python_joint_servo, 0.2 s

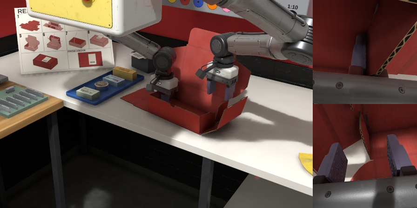R joints 50 42 -87 105 54 -75 76, 418 -186 124, 1 0 -100, 16 99 0, 60. L joints 49 17 -98 79 52 -66 65, 423 43 22, 1 1 -100, 15 99 1, 4. Torso joints 571. Camera -758 -671 701, 76 48 -45, 54 -84 3
right.servo_j([0.875, 0.734, -1.527, 1.830, 0.942, -1.305, 1.328])
right.gripper.move(0.060)
left.servo_j([0.857, 0.289, -1.714, 1.377, 0.906, -1.154, 1.133])
left.gripper.move(0.004)
torso.move(0.571)

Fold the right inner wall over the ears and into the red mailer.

right.servo_j([0.853, 0.708, -1.552, 1.738, 0.954, -1.245, 1.285])
right.gripper.move(0.027)
left.servo_j([0.839, 0.281, -1.717, 1.355, 0.897, -1.138, 1.146])
left.gripper.move(0.000)
